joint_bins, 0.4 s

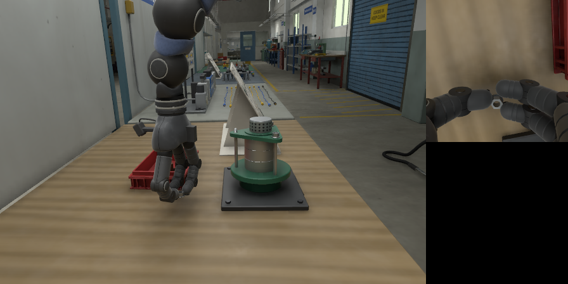R joints 2 112 -56 94 -34 18 -89, 337 -944 33, 1 -1 -100, -100 -2 -1, 6, tips 0 -17 159, 15 8 158, -15 15 161. Torso joints 744. Base. Camera 857 -640 329, -88 -37 -29, -37 93 -4

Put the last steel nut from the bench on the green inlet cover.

135 152 122 142 131 142 119 0 128 128 128 128 128 128 128 128 128 128 128 128 128
